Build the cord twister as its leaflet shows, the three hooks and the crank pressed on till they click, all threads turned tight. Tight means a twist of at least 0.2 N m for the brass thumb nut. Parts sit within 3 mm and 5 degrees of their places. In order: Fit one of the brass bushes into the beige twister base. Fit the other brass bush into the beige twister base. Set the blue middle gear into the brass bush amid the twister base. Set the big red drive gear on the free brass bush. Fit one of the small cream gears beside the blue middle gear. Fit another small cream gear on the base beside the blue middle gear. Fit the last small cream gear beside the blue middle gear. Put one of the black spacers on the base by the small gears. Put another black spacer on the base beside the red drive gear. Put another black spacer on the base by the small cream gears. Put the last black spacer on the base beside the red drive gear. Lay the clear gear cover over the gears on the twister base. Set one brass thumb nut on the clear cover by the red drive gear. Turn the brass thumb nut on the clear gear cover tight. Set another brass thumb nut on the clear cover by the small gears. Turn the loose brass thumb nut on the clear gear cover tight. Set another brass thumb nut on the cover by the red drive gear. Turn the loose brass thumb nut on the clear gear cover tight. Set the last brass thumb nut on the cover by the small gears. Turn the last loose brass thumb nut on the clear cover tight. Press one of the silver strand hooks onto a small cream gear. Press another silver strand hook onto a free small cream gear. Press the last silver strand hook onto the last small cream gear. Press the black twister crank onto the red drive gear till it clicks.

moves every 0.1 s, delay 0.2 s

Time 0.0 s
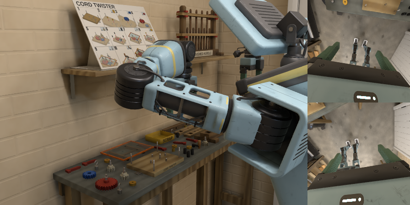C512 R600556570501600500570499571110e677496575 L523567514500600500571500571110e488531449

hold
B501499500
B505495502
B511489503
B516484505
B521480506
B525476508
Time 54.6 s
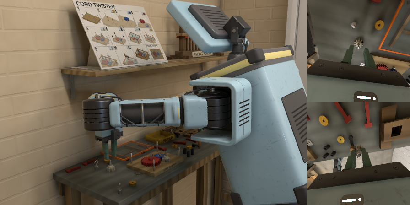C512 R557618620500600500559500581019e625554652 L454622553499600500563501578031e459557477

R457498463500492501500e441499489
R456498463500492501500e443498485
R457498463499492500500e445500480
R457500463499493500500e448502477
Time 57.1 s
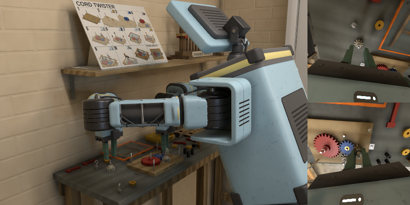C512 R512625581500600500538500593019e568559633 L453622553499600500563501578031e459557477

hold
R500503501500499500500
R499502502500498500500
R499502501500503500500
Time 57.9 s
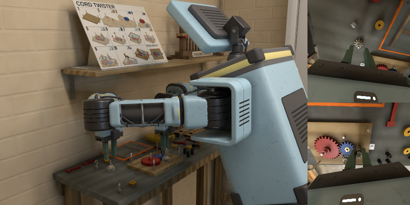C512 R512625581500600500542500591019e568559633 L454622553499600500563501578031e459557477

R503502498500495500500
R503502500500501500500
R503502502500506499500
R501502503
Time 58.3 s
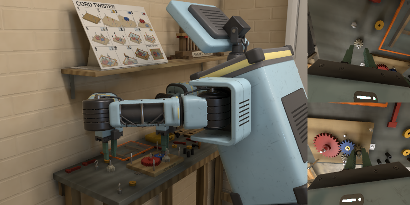C512 R513625581499600500537500593019e568559633 L453622553499600500563501578031e459557477

R500502504500499500500
R499502503500495500500
R498502502501494500500
hold
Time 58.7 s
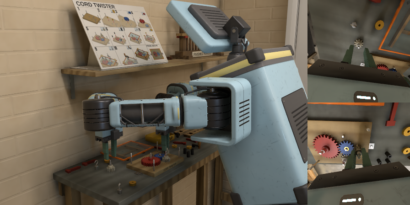C512 R513625582500600500540501592019e568560633 L453622553499600500563501578031e459557477

R499501501500499500500
hold
hold
R498501500501505500500
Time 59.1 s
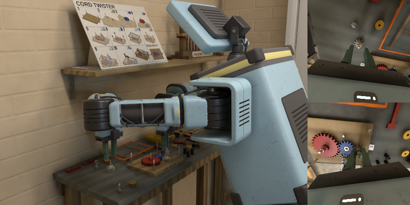C512 R513625582500600500535500594019e568560633 L453622553499600500563501578031e459557477

R497502499501509500500
R498502498500505501500
R499501497499499501500
R501500496499495501500
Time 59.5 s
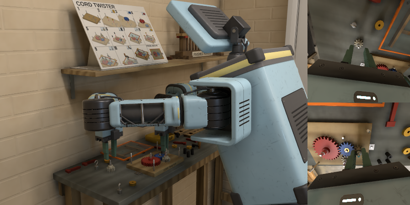C512 R512626582501600501542499591019e567560633 L453622553499600500563501578031e459557477

R502500496500494500500
R503500497499500500500
R503500499499506500500
R502500501499504500500
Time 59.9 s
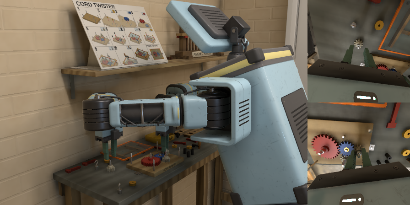C512 R512626581500600501538499593019e567560633 L453622553499600500563501578031e459557477

R501500502499499500500
R499500502500495500500
R498500502500494499500
R497500501500501499500
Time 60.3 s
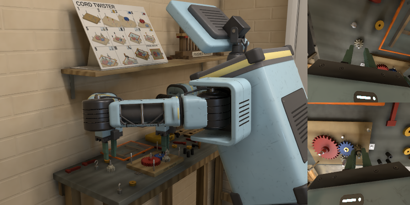C512 R513626582499600499540501592019e569560633 L453622553499600500563501578031e459557477

R496500500501507500500
R497499500501506501500
hold
hold
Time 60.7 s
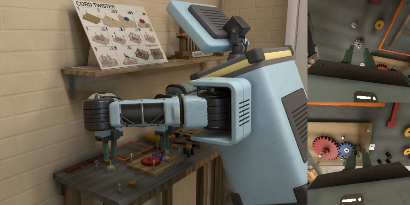C512 R512626582501600500542500591019e568560633 L453622553499600500563501578031e459557477

hold
R499505499
R499509499
R500509499
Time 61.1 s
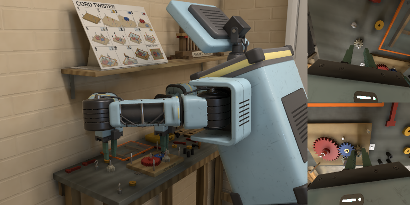C512 R512626582501600500543500590019e568560633 L453622553499600500563501578031e459557477

hold
hold
hold
R501506499
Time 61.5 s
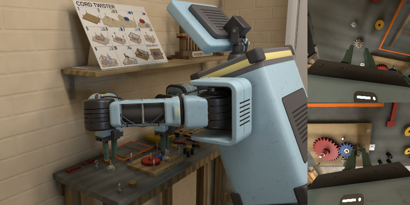C512 R512626582500600501543499590019e568560633 L454622553499600500563501578031e459557477

R502503499
R502503500
R501502501
R499502501
R498502500
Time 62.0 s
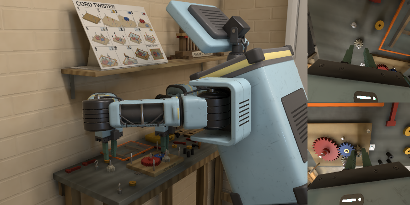C512 R512626582500600500543500590019e568561633 L453622553499600500563501578031e459557477

R498502499
R499502498
hold
R500502500
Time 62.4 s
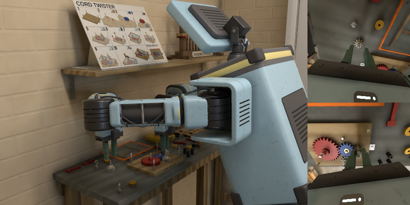C512 R512626582500600500543500590019e568561633 L454622553499600500563501578031e459557477

hold
hold
hold
R500503500500500500508
R500504500
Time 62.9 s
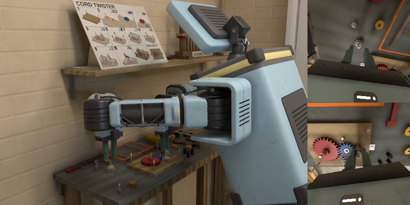C512 R512626582500600500543500590019e568561633 L453622553499600500563501578031e459557477

R500504500500500500508
R500504500500500500508
hold
R500504500500500500508
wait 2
R500505500
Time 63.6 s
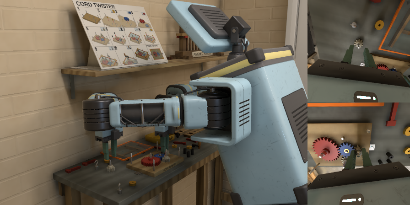C512 R512626582500600500544500590020e568561633 L454622553499600500563501578031e459557477

R500506500
R500506500
hold
hold
R499501500
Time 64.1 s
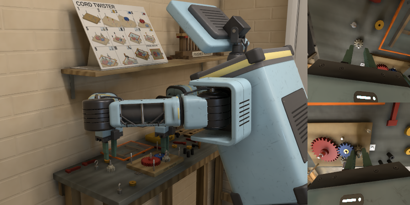C512 R512628582500600500543500590020e568561633 L454622553499600500563501578031e459557477

R499501500500500500511
hold
hold
hold
R501498500 L500502500
